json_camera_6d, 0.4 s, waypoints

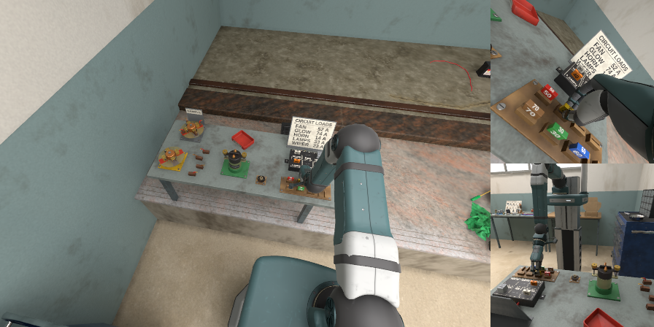R 279 81 1079, 4 50 87, 12 -86 49, 5, tips 15 37 124, 21 57 125, 4 57 125. Base. Camera 974, 0 -57 -82
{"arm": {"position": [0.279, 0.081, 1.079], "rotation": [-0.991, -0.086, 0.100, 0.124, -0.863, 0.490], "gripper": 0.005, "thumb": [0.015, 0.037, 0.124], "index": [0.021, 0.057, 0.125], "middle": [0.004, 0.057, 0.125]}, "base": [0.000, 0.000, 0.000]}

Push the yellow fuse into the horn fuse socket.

{"arm": {"position": [0.279, 0.079, 1.076], "rotation": [-0.991, -0.086, 0.100, 0.124, -0.863, 0.490], "gripper": 0.000, "thumb": [0.017, 0.051, 0.119], "index": [0.020, 0.048, 0.122], "middle": [0.004, 0.051, 0.123]}, "base": [0.000, 0.000, 0.000]}
